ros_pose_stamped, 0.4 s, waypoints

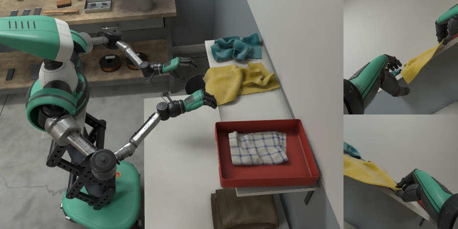R 666 -143 1198, 82 12 -56, 55 10 83, 0, tips 18 39 125, 25 51 126, 3 46 125, -12 47 122, -27 49 110. L 595 76 1172, 85 -19 -48, -47 10 -87, 70, tips 15 -5 124, 21 -90 125, 4 -90 125, -12 -90 121, -27 -91 109. Base. Camera 474 -1136 2241, 1 67 -74, 100 -7 -6
right_pose: {position: {x: 0.6664, y: -0.1431, z: 1.1979}, orientation: {x: 0.570, y: 0.673, z: 0.355, w: 0.310}}
right_gripper: {position: 0.0000}
right_thumb: {thumb_x: 0.0177, thumb_y: 0.0388, thumb_z: 0.1248}
right_index: {index_x: 0.0246, index_y: 0.0509, index_z: 0.1258}
right_middle: {middle_x: 0.0030, middle_y: 0.0459, middle_z: 0.1249}
right_ring: {ring_x: -0.0123, ring_y: 0.0471, ring_z: 0.1219}
right_little: {little_x: -0.0271, little_y: 0.0495, little_z: 0.1096}
left_pose: {position: {x: 0.5951, y: 0.0762, z: 1.1725}, orientation: {x: -0.542, y: 0.670, z: -0.396, w: 0.318}}
left_gripper: {position: 0.0701}
left_thumb: {thumb_x: 0.0146, thumb_y: -0.0046, thumb_z: 0.1241}
left_index: {index_x: 0.0211, index_y: -0.0898, index_z: 0.1253}
left_middle: {middle_x: 0.0037, middle_y: -0.0896, middle_z: 0.1254}
left_ring: {ring_x: -0.0123, ring_y: -0.0904, ring_z: 0.1215}
left_little: {little_x: -0.0275, little_y: -0.0907, little_z: 0.1086}
base: {forward: 0.0000, left: 0.0000, turn_left: 0.000}

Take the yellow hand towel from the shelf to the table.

right_pose: {position: {x: 0.6665, y: -0.1430, z: 1.1981}, orientation: {x: 0.569, y: 0.674, z: 0.355, w: 0.310}}
right_thumb: {thumb_x: 0.0176, thumb_y: 0.0603, thumb_z: 0.1162}
right_index: {index_x: 0.0201, index_y: 0.0375, index_z: 0.1200}
right_middle: {middle_x: 0.0043, middle_y: 0.0409, middle_z: 0.1222}
right_little: {little_x: -0.0271, little_y: 0.0494, little_z: 0.1096}
left_pose: {position: {x: 0.6171, y: 0.0742, z: 1.1601}, orientation: {x: -0.519, y: 0.631, z: -0.446, w: 0.366}}
left_gripper: {position: 0.0754}
left_thumb: {thumb_x: 0.0155, thumb_y: -0.0017, thumb_z: 0.1240}
left_index: {index_x: 0.0211, index_y: -0.0915, index_z: 0.1251}
left_middle: {middle_x: 0.0038, middle_y: -0.0917, middle_z: 0.1253}
left_ring: {ring_x: -0.0123, ring_y: -0.0921, ring_z: 0.1213}
left_little: {little_x: -0.0275, little_y: -0.0937, little_z: 0.1076}
base: {forward: 0.0000, left: 0.0001, turn_left: 0.000}
